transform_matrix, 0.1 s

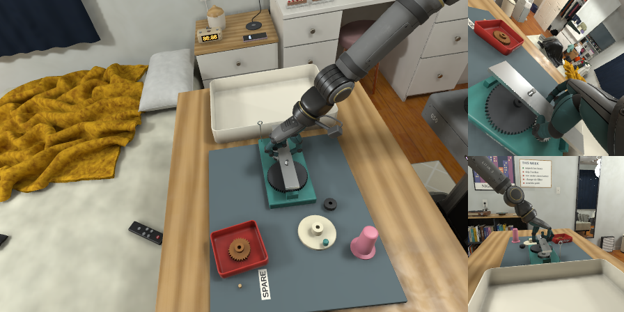R 584 13 77, 1 2 -100, 100 -3 1, 17, tips 13 18 91, 14 58 92, 5 38 53. Base. Camera 669 484 634, 6 -66 -75, -99 7 -14
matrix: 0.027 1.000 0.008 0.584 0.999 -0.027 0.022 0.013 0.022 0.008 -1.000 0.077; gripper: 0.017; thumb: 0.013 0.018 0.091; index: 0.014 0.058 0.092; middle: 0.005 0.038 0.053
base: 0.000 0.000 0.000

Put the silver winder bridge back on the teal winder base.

matrix: 0.025 1.000 0.008 0.583 0.999 -0.025 0.021 0.013 0.021 0.007 -1.000 0.075; gripper: 0.002; thumb: 0.013 0.028 0.087; index: 0.017 0.044 0.086; middle: 0.005 0.037 0.053
